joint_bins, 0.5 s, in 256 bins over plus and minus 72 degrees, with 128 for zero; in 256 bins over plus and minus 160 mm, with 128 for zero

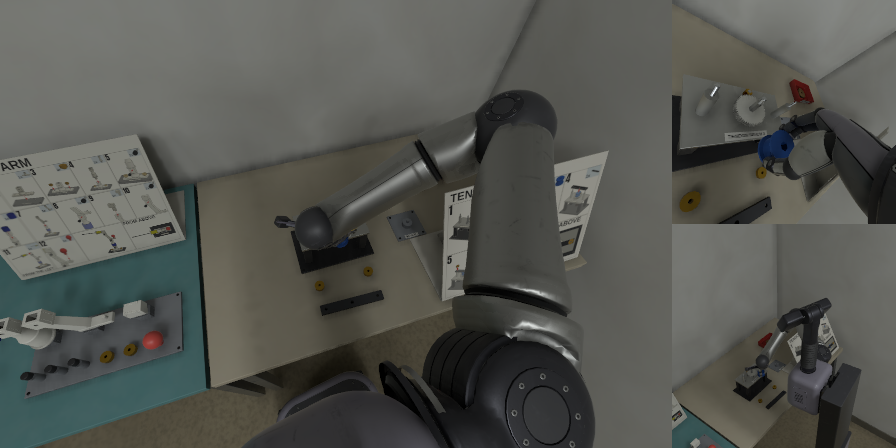R joints 109 42 44 125 58 84 -34, 420 -176 163, 0 1 -100, 55 -84 0, 26, tips 13 18 104, 20 56 105, 6 56 105, -8 36 47. Torso joints 844. Base. Head -24 57. Camera 114 -30 743, 49 -22 -84, -41 -91 0

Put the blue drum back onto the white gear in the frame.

126 123 131 107 130 121 115 35 128 128 128 128 128 128 128 128 128 128 128 128 127 128 128 128 128 128
